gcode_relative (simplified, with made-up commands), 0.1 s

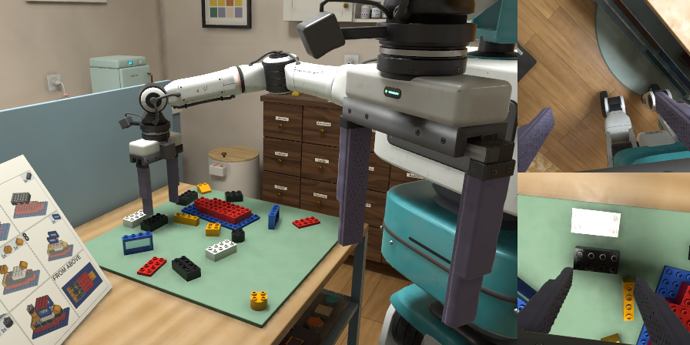R 378 -623 910, -1 0 -100, -84 -54 0, 77. L 339 155 1145, 0 0 -100, 0 -100 0, 128. Base. Camera 599 431 1354, -39 -86 -33, -91 42 0

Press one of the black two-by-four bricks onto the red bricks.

T1 G91 G1 X5.5 Y-1.0 Z-2.0 A0.2 B-0.1 C0.7 S77.3
